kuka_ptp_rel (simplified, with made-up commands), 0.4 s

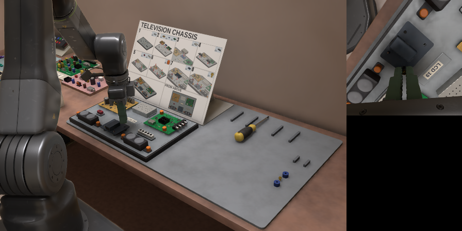R joints -36 40 99 0 41 -98, 450 207 767, 0 0 -100, 71 70 0, 6. Torso joints 351. Base. Camera -167 -620 1355, 61 61 -50, 68 -73 -7

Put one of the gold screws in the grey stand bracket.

PTP_REL {A1 -0.08, A2 1.15, A3 0.27, A4 0.00, A5 -1.43, A6 0.09}
GRIP(0.0)
